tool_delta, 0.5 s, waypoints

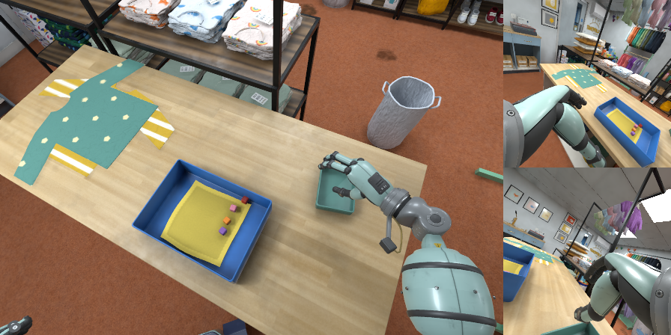R 154 597 277, -50 75 44, -41 -65 64, 57, tips 14 10 124, 24 83 125, 6 83 125, -10 40 66. L -374 473 -75, 62 66 42, 59 -5 -80, 96, tips 15 12 123, 21 -106 124, 4 -106 125, -13 -107 122. Camera 720, -6 89 46, 100 7 0

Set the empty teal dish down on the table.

R521492452500500500502t500499500i500502500m500502500r500500500 L500500500
